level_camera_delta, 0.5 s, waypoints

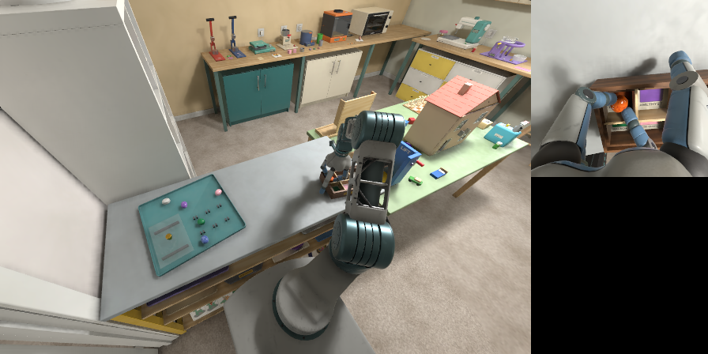R 321 725 634, 0 100 0, 80 0 -60, 19, tips 0 -19 157, 107 0 151, 0 18 157, -107 0 151. Base. Head -25 49. Camera 1565, 0 75 66, 100 0 0

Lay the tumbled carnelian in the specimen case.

R500500500500500500504t500498500m500502500r500500500
